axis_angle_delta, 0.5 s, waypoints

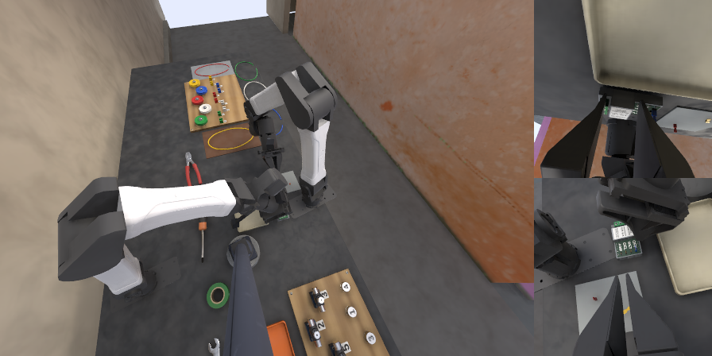R 167 -205 894, -71 17 -68, 23 97 0, 8. L 71 -146 822, -13 -55 -83, 97 -23 0, 35. Camera -101 -30 1428, 44 -23 -87, -45 -89 0

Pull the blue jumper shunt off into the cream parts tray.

right position: -1.3 2.4 -0.7; rotation: -0.35 -0.79 0.51 1.6
left rotation: 0.28 0.31 0.91 0.1; gripper: 1.4
